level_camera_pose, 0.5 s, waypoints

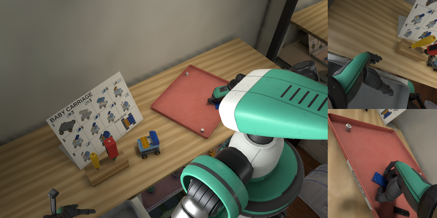R 304 1221 1041, 0 100 0, -100 0 5, 27, tips 16 18 107, 16 76 108, 6 44 75, -10 40 66, -21 39 59. L -312 1074 388, 66 64 39, 75 -57 -34, 96, tips 15 12 123, 21 -106 124, 4 -106 125, -13 -107 122, -28 -104 102. Base. Camera 1225, 0 77 64, 100 0 0
R576805510500600500400500505027t500500500i500500500m500500500r500500500l500500500 L422768347566564539575443466096t500500500i500500500m500500500r500500500l500500500 B500500500

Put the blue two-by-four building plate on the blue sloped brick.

R576806510500600500400500505020t501506499i501495500l500500499 L422769347
